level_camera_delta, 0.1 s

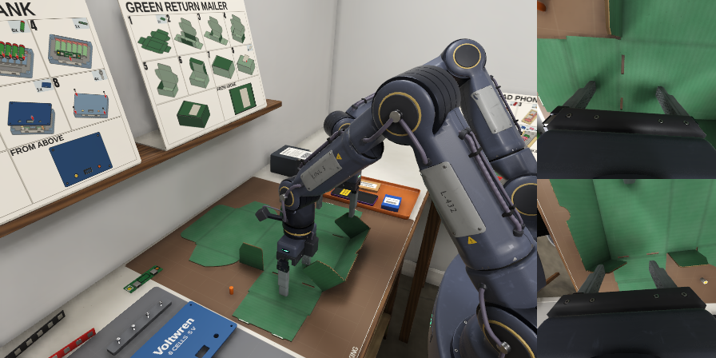R 180 496 820, 2 100 -1, -86 3 50, 80. L 66 578 655, 0 100 0, 50 0 87, 110. Base. Camera 593, 0 45 89, 100 0 0

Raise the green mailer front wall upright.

R525508452501500503500 L501509499500501500501 B500500500
